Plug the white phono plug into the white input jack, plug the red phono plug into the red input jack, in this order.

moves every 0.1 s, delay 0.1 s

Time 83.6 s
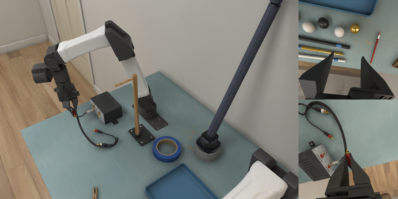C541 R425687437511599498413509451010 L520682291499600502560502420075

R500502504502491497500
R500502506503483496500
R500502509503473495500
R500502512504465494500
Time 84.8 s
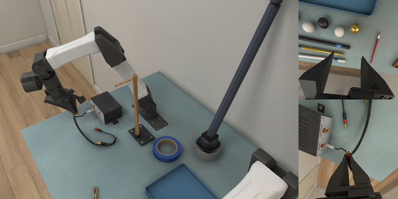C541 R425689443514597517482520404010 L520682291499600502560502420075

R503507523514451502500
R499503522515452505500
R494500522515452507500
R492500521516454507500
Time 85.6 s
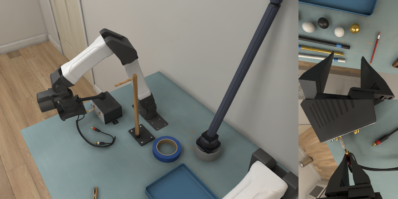C541 R430695451492590542551540424010 L520682291499600502560502420075

R493499512
hold
hold
hold
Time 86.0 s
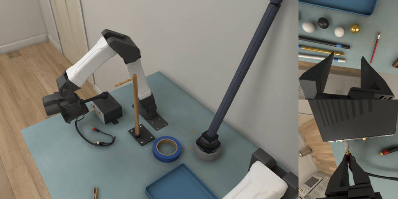C541 R429697453486588546560545433010 L520682291499600502560502420075

hold
hold
hold
hold
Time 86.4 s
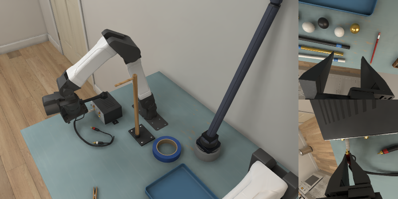C541 R429697454484587546560546434010 L520682291499600502560502420075

R500494504502498502500
hold
hold
hold
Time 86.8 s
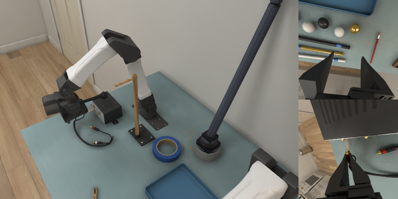C541 R428697454484587546560546434010 L520682291499600502560502420075

hold
hold
hold
hold
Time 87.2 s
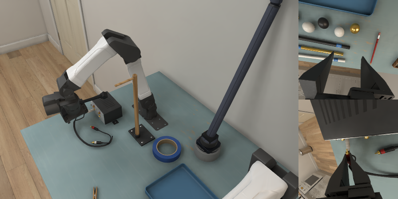C541 R428697454484587546560546434010 L520682291499600502560502420075

R501493508502499502500
R503492511502501503500
R505490514
R506490515502501503500
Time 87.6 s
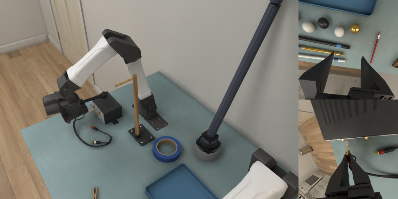C541 R429697454484587546560546434010 L520682291499600502560502420075

R507491515
R507493513502501502500
hold
hold
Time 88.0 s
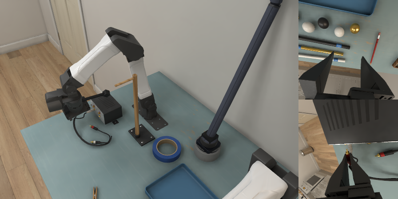C541 R431696456484587546558546433010 L520682291499600502560502420075

hold
hold
hold
hold
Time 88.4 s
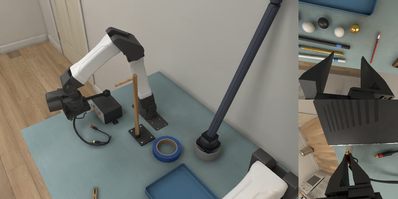C541 R431696457484587546558546433010 L520682291499600502560502420075

hold
hold
R503496508
R504496509502500501500
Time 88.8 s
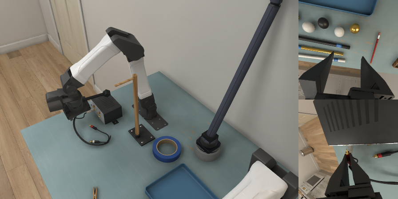C541 R431696457484587546558546433010 L520682291499600502560502420075

R506497510
R507496511502501500500
R508496512
R509495512
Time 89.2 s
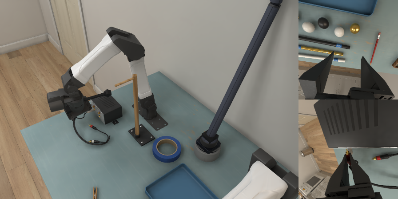C541 R432696458485587547558546433010 L520682291499600502560502420075

R510495512502501501500
R509495511
R509496511
R508496511503501499500
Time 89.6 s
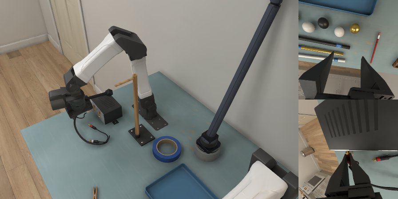C541 R433696458484587546557546432010 L520682291499600502560502420075

hold
hold
R530493521508501487500
R552488531513502476500
R570480541518502466500
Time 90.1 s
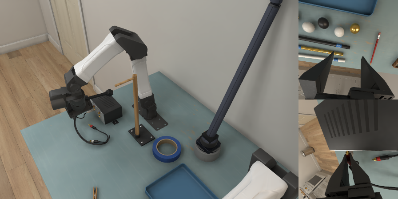C541 R434696459485587546557546432010 L520682291499600502560502420075

R584471550522502458500
R594461555525502451500
R604452561529502444500
R611445564531502439500
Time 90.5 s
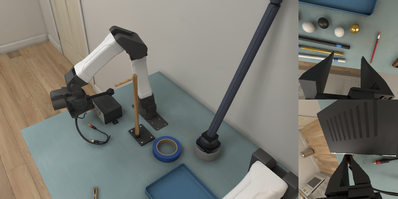C541 R437697460488587547559545432010 L520682291499600502560502420075

R613440567533501437500
R611438565533501437500
R607441563532501440500
R587455552526501452500
